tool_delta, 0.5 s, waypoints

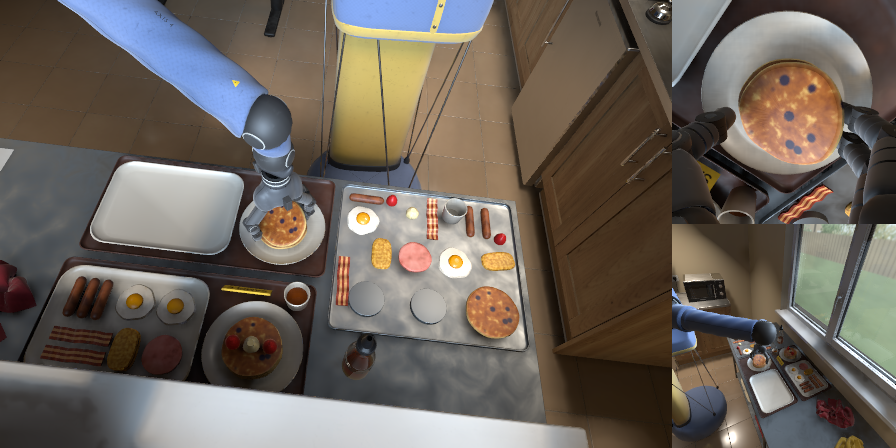R -71 888 524, 1 100 1, 82 -1 57, 104, tips 0 -66 175, 15 62 177, -15 58 178. Base. Camera 938, 6 86 51, 100 -7 0

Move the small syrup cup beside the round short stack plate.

R500503499500500501523t500491501i500511500m500515500 B500500500
